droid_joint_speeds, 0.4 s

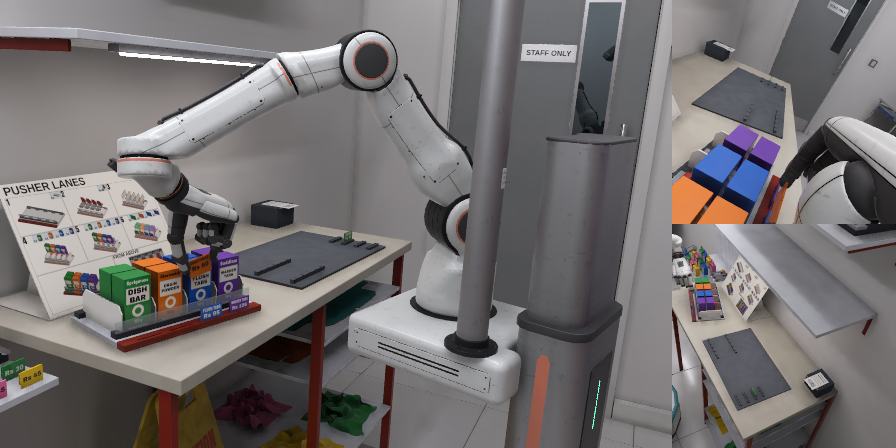R joints -52 31 91 -72 115 117, 487 292 148, 20 -17 -97, -1 -99 17, 30, tips 21 31 176, 21 101 178, 9 64 89, -15 60 80, -31 59 72. Torso joints 541. Base. Camera -496 1086 513, 61 -76 -22, -77 -63 5

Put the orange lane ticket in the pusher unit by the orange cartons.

[-0.12, 0.47, -0.33, 0.10, -0.01, 0.20, 0.89, 0.000, 0.000, 0.000, 0.000, 0.000, 0.000, 0.000, 0.000, 0.000, 0.000, 0.000, 0.000, 0.000, 0.000, 0.000, 0.001, 0.000, 0.000, 0.000]
